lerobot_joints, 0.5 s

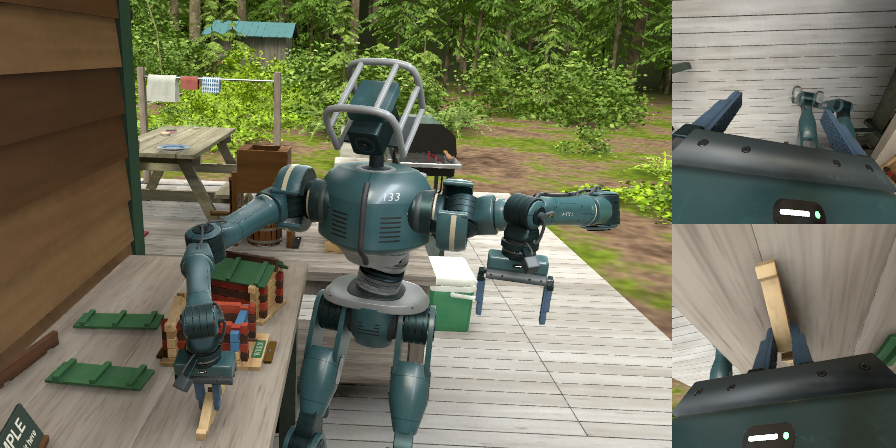R joints 79 22 -89 51 -93 94 15, 561 -204 34, -22 -5 -98, 26 -97 -1, 19. L joints 142 76 -127 117 106 -97 38, 362 357 238, 0 0 -100, 0 -100 0, 110. Torso joints 385. Base. Camera 1470 300 722, -92 -26 -29, -28 96 4
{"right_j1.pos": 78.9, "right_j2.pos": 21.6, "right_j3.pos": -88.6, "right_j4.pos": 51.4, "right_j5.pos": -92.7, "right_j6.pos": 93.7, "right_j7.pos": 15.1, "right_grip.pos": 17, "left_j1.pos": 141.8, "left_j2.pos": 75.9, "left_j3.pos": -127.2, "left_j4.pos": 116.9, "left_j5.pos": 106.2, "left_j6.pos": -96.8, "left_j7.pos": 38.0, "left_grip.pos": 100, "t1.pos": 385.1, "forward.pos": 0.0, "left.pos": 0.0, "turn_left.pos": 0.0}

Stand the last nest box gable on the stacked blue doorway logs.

{"right_j1.pos": 85.6, "right_j2.pos": 30.4, "right_j3.pos": -85.7, "right_j4.pos": 68.8, "right_j5.pos": -88.8, "right_j6.pos": 102.1, "right_j7.pos": 24.0, "right_grip.pos": 0, "left_j1.pos": 141.8, "left_j2.pos": 76.0, "left_j3.pos": -127.2, "left_j4.pos": 116.8, "left_j5.pos": 106.2, "left_j6.pos": -96.8, "left_j7.pos": 38.0, "left_grip.pos": 100, "t1.pos": 385.1, "forward.pos": 0.0, "left.pos": 0.0, "turn_left.pos": 0.0}
